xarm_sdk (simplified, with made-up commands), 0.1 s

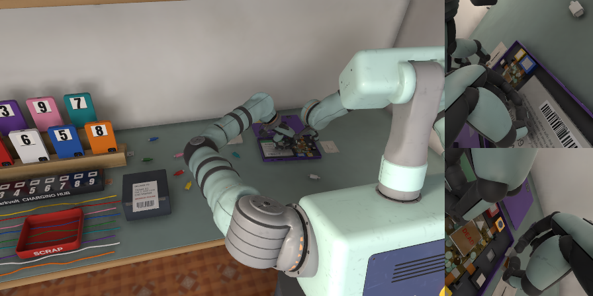R 593 -146 27, -3 -43 -90, 100 -9 1, 2, tips 15 29 90, 16 49 92, 5 38 53. L 577 -28 4, 0 -1 -100, 13 99 -1, 0, tips 15 -31 89, 16 -48 89, 5 -36 60. Base. Camera -176 375 683, 75 -18 -63, -23 -97 1
right.set_servo_cartesian([593.0, -145.6, 27.4, 179.6, 25.4, 84.6])
right.set_gripper_position(18)
right.move_thumb(14.7, 28.9, 90.1)
right.move_index(16.3, 48.8, 92.1)
right.move_middle(5.4, 37.6, 53.1)
left.set_servo_cartesian([576.5, -28.0, 3.8, -179.6, 0.0, 172.5])
left.set_gripper_position(0)
left.move_thumb(14.6, -31.1, 88.7)
left.move_index(15.8, -47.7, 89.2)
left.move_middle(5.4, -36.3, 60.5)
base.move(0.0, 0.0, 0.0)

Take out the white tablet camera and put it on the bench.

right.set_servo_cartesian([600.4, -149.5, 27.4, 179.1, 21.8, 83.4])
right.set_gripper_position(0)
right.move_thumb(15.3, 35.8, 86.6)
right.move_index(17.1, 41.0, 87.8)
right.move_middle(5.4, 37.1, 53.8)
left.set_servo_cartesian([576.7, -27.6, -0.2, -179.9, -0.1, 172.6])
left.set_gripper_position(23)
left.move_thumb(14.8, -29.1, 90.3)
left.move_index(15.4, -49.8, 90.8)
left.move_middle(5.3, -36.3, 60.2)
base.move(0.0, 0.1, 0.0)
